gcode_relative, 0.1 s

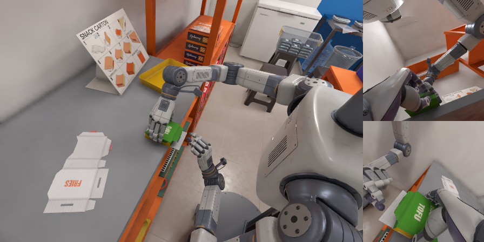R 495 -7 31, 0 0 -100, -11 99 0, 96, tips 15 -13 122, 21 99 125, 5 98 126, -12 99 122, -27 93 108. L 391 -46 14, 95 -23 19, 18 -4 -98, 10, tips 15 -29 124, 16 -65 126, 6 -43 75, -10 -40 66, -22 -39 59. Base. Camera 282 397 579, 24 -65 -72, -88 -45 11

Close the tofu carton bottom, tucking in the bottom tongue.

T1 G91 G1 X0.0 Y0.0 Z0.0 A0.0 B0.0 C0.0 S81.7
T2 G91 G1 X-0.8 Y1.1 Z-3.3 A-0.6 B-2.8 C0.0 S9.8
